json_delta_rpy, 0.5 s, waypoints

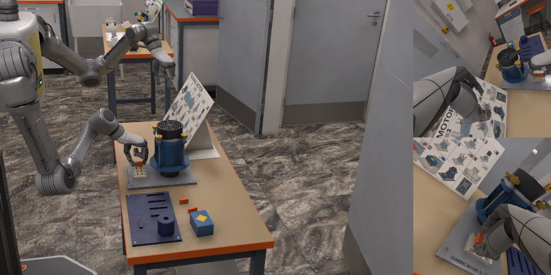R 461 27 59, 11 -5 -99, 99 -4 12, 16, tips 15 27 134, 17 69 135, 7 48 68, -11 46 60. L 589 254 306, 0 -1 -100, -62 78 0, 26, tips 14 -22 134, 16 -80 135, 7 -47 80, -11 -43 71. Base. Camera 335 -1644 963, 21 88 -43, 98 -22 4

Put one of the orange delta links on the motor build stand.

{"right": {"position": {"x": 0.0, "y": 0.0, "z": -12.0}, "grip": 0.00, "thumb": {"thumb_x": 3.0, "thumb_y": 20.0, "thumb_z": -5.0}, "index": {"index_x": 2.5, "index_y": -19.1, "index_z": -6.2}, "middle": {"middle_x": 0.0, "middle_y": -0.2, "middle_z": 0.2}, "ring": {"ring_x": 0.0, "ring_y": -0.8, "ring_z": 0.5}}, "left": {"position": {"x": 0.1, "y": -0.1, "z": -0.1}, "rotation": {"roll": 0.0, "pitch": 0.1, "yaw": -0.3}, "thumb": {"thumb_x": -0.1, "thumb_y": -0.1, "thumb_z": 0.0}, "index": {"index_x": -0.4, "index_y": 0.5, "index_z": 0.0}, "middle": {"middle_x": -0.2, "middle_y": -0.3, "middle_z": -0.6}, "ring": {"ring_x": 0.0, "ring_y": 0.0, "ring_z": -0.2}}}
